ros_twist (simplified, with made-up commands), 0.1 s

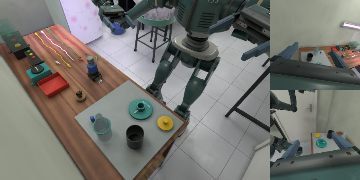R 389 -201 329, 15 94 -30, 97 -8 24, 110. L 426 231 463, 87 -41 -27, -43 -90 2, 110. Base. Camera 843 289 683, -47 -43 -77, -68 73 1

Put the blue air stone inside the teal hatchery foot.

right_twist: {linear: {x: 0.000, y: 0.000, z: 0.000}, angular: {x: 0.00, y: 0.00, z: 0.00}}
right_gripper: {position: 0.110}
left_twist: {linear: {x: 0.000, y: 0.000, z: 0.000}, angular: {x: 0.00, y: 0.00, z: 0.00}}
left_gripper: {position: 0.110}
cmd_vel: {linear: {x: 0.126, y: 0.116}, angular: {z: -0.11}}
